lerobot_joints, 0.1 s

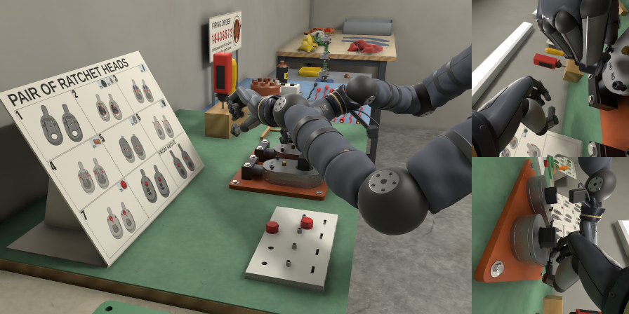R joints 35 39 -51 120 18 -49 -14, 559 -82 44, 74 -9 -67, 31 93 21, 7, tips 17 31 107, 18 63 108, 6 44 74, -10 41 66, -22 39 59. L joints 54 25 -61 92 22 -26 -4, 677 -22 98, 77 -16 -61, -22 84 -50, 5, tips 18 -32 107, 18 -62 108, 7 -43 74, -10 -40 66, -21 -39 60. Torso joints 681. Base. Camera 366 967 422, 27 -89 -37, -96 -29 0
{"right_j1.pos": 34.5, "right_j2.pos": 39.0, "right_j3.pos": -51.0, "right_j4.pos": 120.0, "right_j5.pos": 17.8, "right_j6.pos": -49.2, "right_j7.pos": -14.1, "right_grip.pos": 8, "right_thumb_x.pos": 17.1, "right_thumb_y.pos": 30.6, "right_thumb_z.pos": 106.7, "right_index_x.pos": 17.7, "right_index_y.pos": 62.7, "right_index_z.pos": 108.2, "right_middle_x.pos": 6.4, "right_middle_y.pos": 43.6, "right_middle_z.pos": 74.1, "right_ring_x.pos": -9.9, "right_ring_y.pos": 40.5, "right_ring_z.pos": 65.7, "right_little_x.pos": -21.6, "right_little_y.pos": 39.0, "right_little_z.pos": 59.4, "left_j1.pos": 53.7, "left_j2.pos": 24.7, "left_j3.pos": -61.1, "left_j4.pos": 91.5, "left_j5.pos": 21.9, "left_j6.pos": -26.3, "left_j7.pos": -3.5, "left_grip.pos": 5, "left_thumb_x.pos": 17.8, "left_thumb_y.pos": -32.2, "left_thumb_z.pos": 106.7, "left_index_x.pos": 18.0, "left_index_y.pos": -61.5, "left_index_z.pos": 107.8, "left_middle_x.pos": 6.5, "left_middle_y.pos": -43.2, "left_middle_z.pos": 74.1, "left_ring_x.pos": -9.5, "left_ring_y.pos": -40.0, "left_ring_z.pos": 66.2, "left_little_x.pos": -21.5, "left_little_y.pos": -39.2, "left_little_z.pos": 60.1, "t1.pos": 681.3, "forward.pos": 0.0, "left.pos": 0.0, "turn_left.pos": 0.0}

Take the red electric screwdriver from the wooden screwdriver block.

{"right_j1.pos": 34.7, "right_j2.pos": 39.2, "right_j3.pos": -50.9, "right_j4.pos": 120.4, "right_j5.pos": 18.1, "right_j6.pos": -49.6, "right_j7.pos": -14.0, "right_grip.pos": 8, "right_thumb_x.pos": 17.1, "right_thumb_y.pos": 30.8, "right_thumb_z.pos": 106.7, "right_index_x.pos": 17.7, "right_index_y.pos": 62.5, "right_index_z.pos": 108.0, "right_middle_x.pos": 6.4, "right_middle_y.pos": 43.7, "right_middle_z.pos": 74.5, "right_ring_x.pos": -10.2, "right_ring_y.pos": 39.8, "right_ring_z.pos": 65.8, "right_little_x.pos": -21.1, "right_little_y.pos": 39.1, "right_little_z.pos": 58.7, "left_j1.pos": 53.7, "left_j2.pos": 24.7, "left_j3.pos": -61.1, "left_j4.pos": 91.6, "left_j5.pos": 21.9, "left_j6.pos": -26.3, "left_j7.pos": -3.5, "left_grip.pos": 5, "left_thumb_x.pos": 17.9, "left_thumb_y.pos": -32.1, "left_thumb_z.pos": 106.6, "left_index_x.pos": 18.0, "left_index_y.pos": -61.4, "left_index_z.pos": 107.7, "left_middle_x.pos": 6.5, "left_middle_y.pos": -43.3, "left_middle_z.pos": 74.3, "left_ring_x.pos": -9.5, "left_ring_y.pos": -40.0, "left_ring_z.pos": 66.3, "left_little_x.pos": -21.0, "left_little_y.pos": -39.1, "left_little_z.pos": 59.8, "t1.pos": 681.3, "forward.pos": 0.0, "left.pos": 0.0, "turn_left.pos": 0.0}
